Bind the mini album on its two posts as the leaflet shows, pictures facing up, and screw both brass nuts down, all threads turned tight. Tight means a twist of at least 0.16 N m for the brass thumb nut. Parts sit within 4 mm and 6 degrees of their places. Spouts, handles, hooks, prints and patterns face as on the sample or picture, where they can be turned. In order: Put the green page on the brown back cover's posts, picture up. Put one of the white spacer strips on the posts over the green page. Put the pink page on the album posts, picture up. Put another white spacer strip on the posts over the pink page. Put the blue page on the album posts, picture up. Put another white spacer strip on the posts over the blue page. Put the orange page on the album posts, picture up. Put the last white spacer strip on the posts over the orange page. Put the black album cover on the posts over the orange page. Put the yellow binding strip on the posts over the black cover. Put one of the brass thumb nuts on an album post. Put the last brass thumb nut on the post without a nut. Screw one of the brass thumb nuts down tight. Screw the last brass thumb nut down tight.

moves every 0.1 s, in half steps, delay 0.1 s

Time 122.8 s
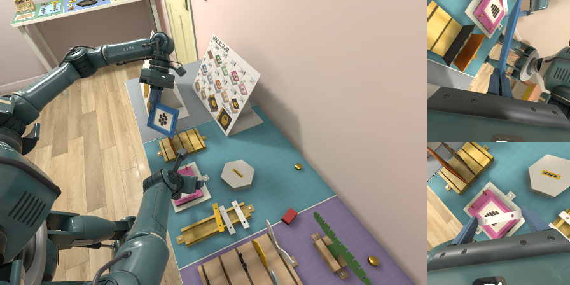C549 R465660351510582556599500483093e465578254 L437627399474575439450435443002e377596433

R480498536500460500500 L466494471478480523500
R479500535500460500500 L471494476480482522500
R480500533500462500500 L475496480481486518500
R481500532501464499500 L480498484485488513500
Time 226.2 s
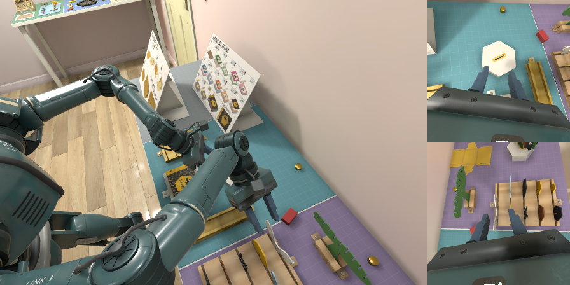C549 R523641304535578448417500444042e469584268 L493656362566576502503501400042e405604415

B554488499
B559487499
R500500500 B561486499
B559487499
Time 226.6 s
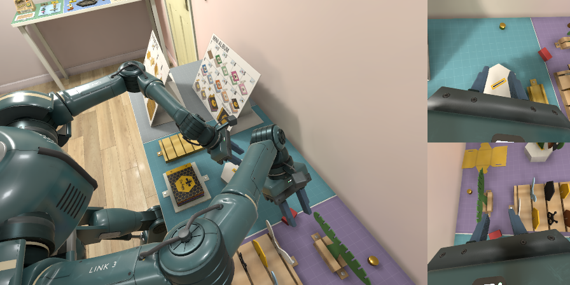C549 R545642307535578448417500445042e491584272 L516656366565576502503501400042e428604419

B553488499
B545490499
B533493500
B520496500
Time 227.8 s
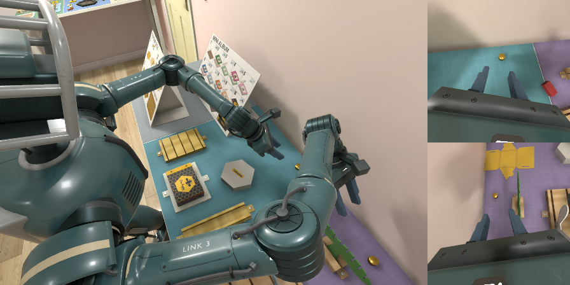C549 R573642312535578448417500445042e519584277 L544656372565576502502501400042e456604424

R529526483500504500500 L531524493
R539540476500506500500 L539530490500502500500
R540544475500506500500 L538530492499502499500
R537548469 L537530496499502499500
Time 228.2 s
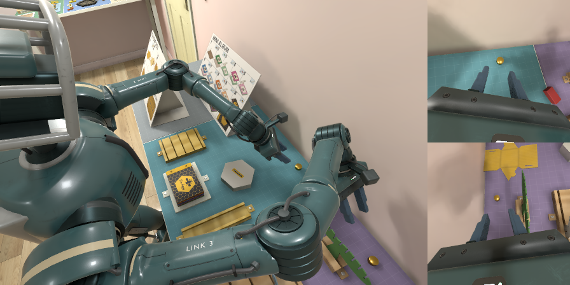C549 R580648309533578446415500448042e520587278 L551661370565576502502501400042e459607421

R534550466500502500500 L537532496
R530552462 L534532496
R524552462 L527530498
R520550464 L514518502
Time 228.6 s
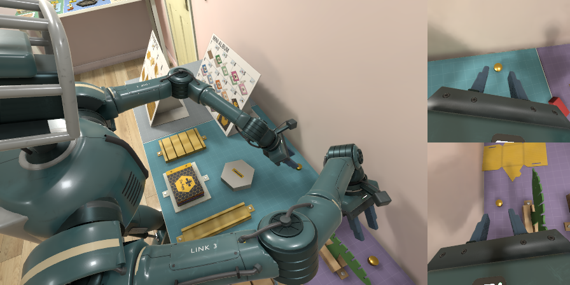C549 R586659301531578446414500449042e520594278 L558668369565576501501500400042e463611415

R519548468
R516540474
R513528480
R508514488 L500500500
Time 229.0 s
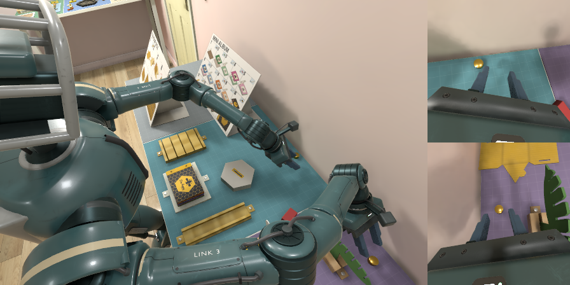C549 R590668295532578446414500449042e521600276 L559669370566575501501500400042e464612413

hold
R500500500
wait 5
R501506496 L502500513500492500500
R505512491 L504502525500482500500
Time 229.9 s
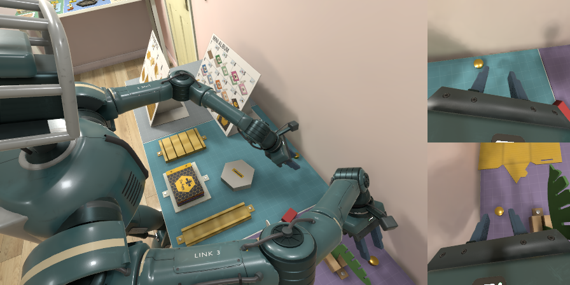C549 R591669294532578446414500449042e521602276 L559669370566575501501500400042e464612413

R507516490 L505504535500472497500
R507516490 L506504541500468497500
R505514489 L506504538501472499500
R507514490 L507506531500478500500
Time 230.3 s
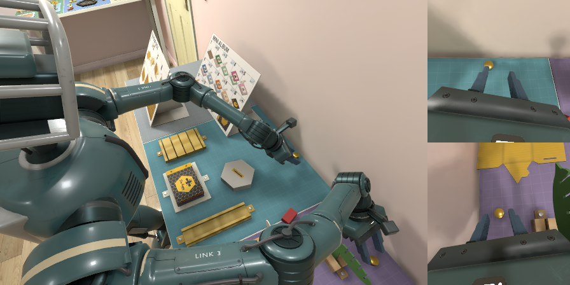C549 R592672292532578446414500449042e521604276 L560670376565575512519500402042e464613413

R507514490 L512512519500486500500
R505514491 L517518514
R503508494 L520524511500498500500
L519522506
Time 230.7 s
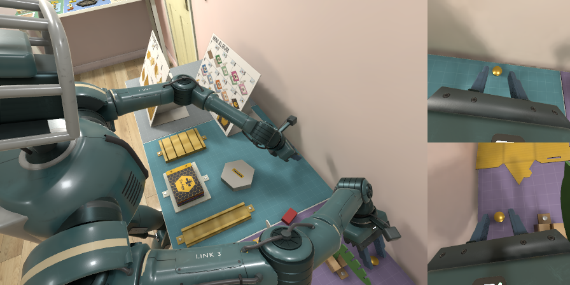C549 R593675289532578446414500449042e521606276 L563672381564574520530500404042e465615410

L511514502
R500500500
hold
hold
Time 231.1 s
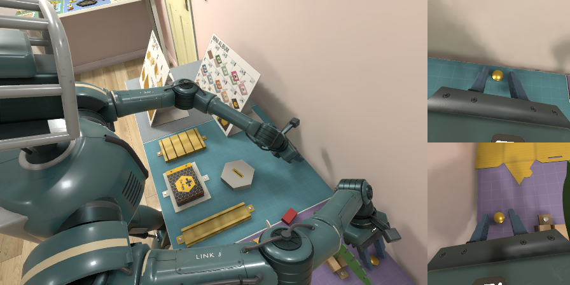C549 R593676289532578446414500449042e521606276 L565675382564575520530500405042e466617407

hold
R500500500499500499478 L500500500500500500478
hold
hold
hold
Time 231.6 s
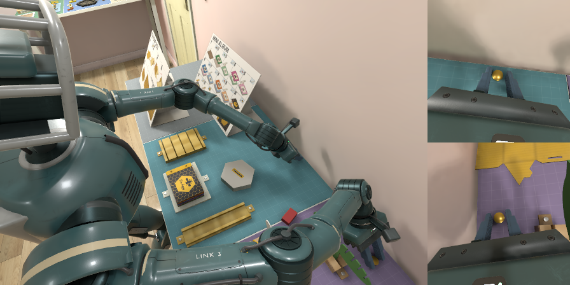C549 R593676289532577445414500449025e521606276 L565675382564575520530500405026e466617407

hold
hold
R500500500500500500497 L500500500500500500497
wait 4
R493484510 L490484496
R485466525 L477468492e492478523
R479448535 L473458491e492470526
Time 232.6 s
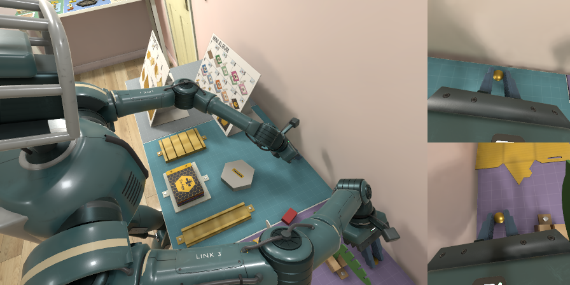C549 R593675290532577445414500449022e521605276 L564674382563575520530500405022e466616408

R475440542 L471460490
R473436543 L471460487
R473434543 L471458487
R472432542 L473456485
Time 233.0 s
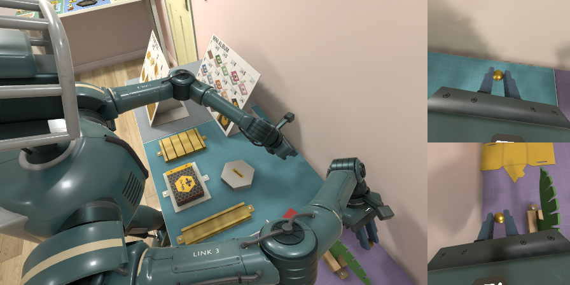C549 R588663298532577445414500449022e521597276 L558666380564574520530500405022e464611413

R473434541 L477458484
R474438536 L480462484
R477444528 L483472489
R481454520 L490484493
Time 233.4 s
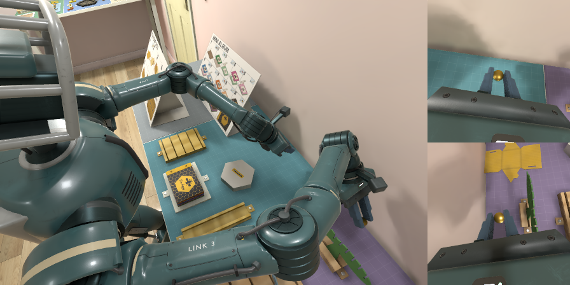C549 R582648307532577446414500449022e520590279 L553657376564574520530500405022e463606416

R488466516
R495482509
hold
L500500500
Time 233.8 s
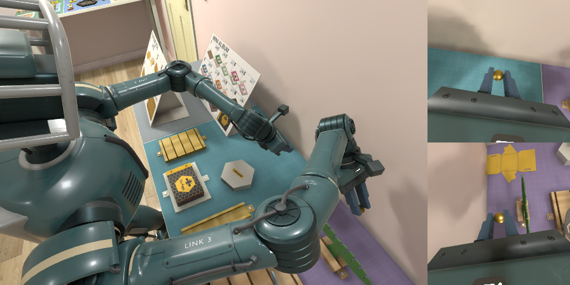C549 R579641311532577446414500449022e519586280 L552655375564574520530500405022e463605416

hold
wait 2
B496501500
B487503500
B474505499
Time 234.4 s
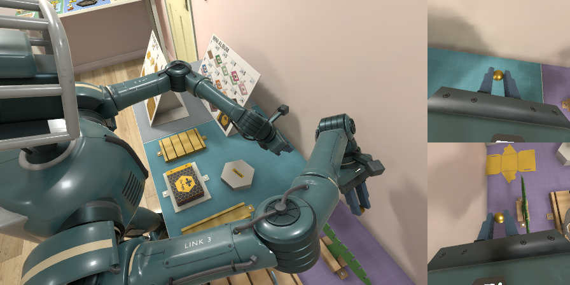C549 R579641310532577446414500449022e519586280 L552655375564575520530500405022e462605416

B460508499
B449511499
B443512499
B440513499
